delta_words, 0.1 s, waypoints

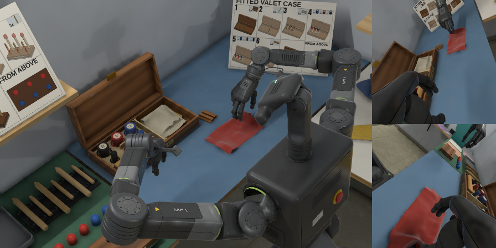R 158 1427 1546, 0 100 0, -68 0 -73, 66, tips 15 7 124, 24 87 126, 7 87 126, -10 40 66, -21 39 59. L -150 1314 1186, 0 100 0, -19 0 -98, 43, tips 15 -18 124, 24 -76 125, 6 -76 125, -10 -40 66, -21 -40 59. Base. Camera 1496, -3 69 72, 100 5 0

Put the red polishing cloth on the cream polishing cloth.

R left 7 up 7 near 8 open 1t500500500i500500500m500500500r500500500l500500500 L left 1 cw 1 open 1t500500499i499500499m500500500r500500500l499500499 B500500500
